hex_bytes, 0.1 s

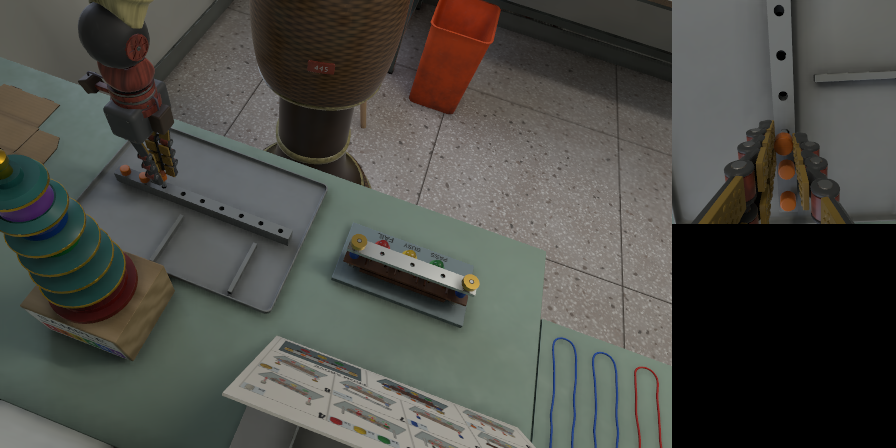R -236 664 503, 0 100 -1, -34 -1 -94, 15. Base. Camera 743, 11 84 53, 99 -13 0

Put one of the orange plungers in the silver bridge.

8747FB710800800800FF6800800800
